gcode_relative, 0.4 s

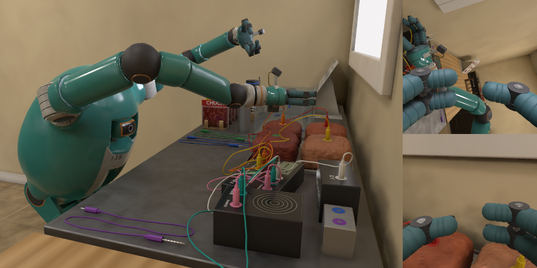R 772 52 195, 90 44 -4, 44 -90 4, 22, tips 0 -20 129, 12 19 131, -12 19 131. L 556 216 369, 48 -88 -5, -27 -20 94, 22, tips 0 20 130, 12 -19 131, -12 -20 131. Base. Camera 803 -980 346, -34 91 -26, 94 34 -1

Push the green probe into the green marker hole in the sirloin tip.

T1 G91 G1 X0.0 Y0.0 Z0.0 A0.0 B0.0 C0.0 S22.2
T2 G91 G1 X-5.6 Y-8.2 Z-25.2 A-16.8 B16.8 C5.9 S21.9
